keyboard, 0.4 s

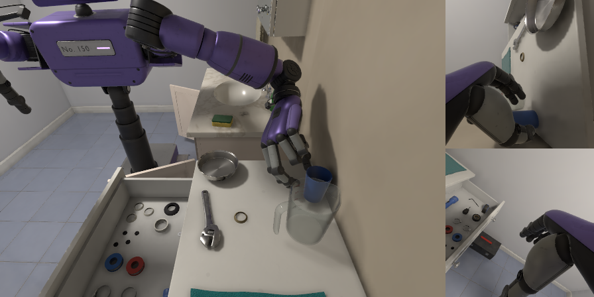R -631 296 529, 0 100 0, -5 0 -100, 168, tips 26 -18 216, 37 182 218, 7 183 219, -22 184 213, -49 181 180. L 228 514 536, 48 73 -49, 71 1 71, 75, tips 26 -31 217, 41 -132 219, 11 -132 219, -17 -71 116, -38 -68 105. Camera 1428, -2 60 80, 100 4 0

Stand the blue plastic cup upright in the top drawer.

L> d3 f2 s3 k2 e2 l2
